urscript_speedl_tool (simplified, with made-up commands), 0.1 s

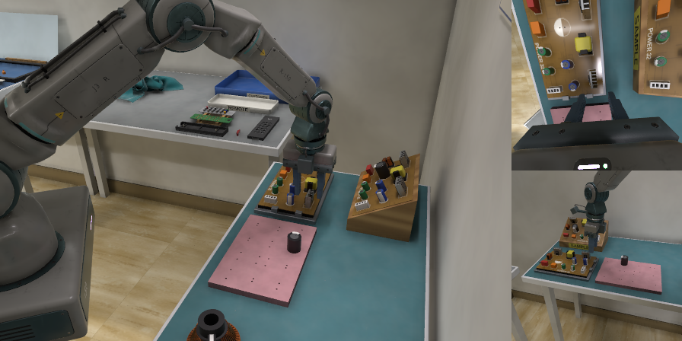R 116 535 845, 4 100 8, 94 -1 -34, 42. Camera 616, -1 49 87, 100 2 0

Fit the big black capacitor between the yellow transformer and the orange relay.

speedl(in_tool([-0.296, 0.007, -0.010, -0.01, -0.19, 0.00]), a=5)
rq_move(158)
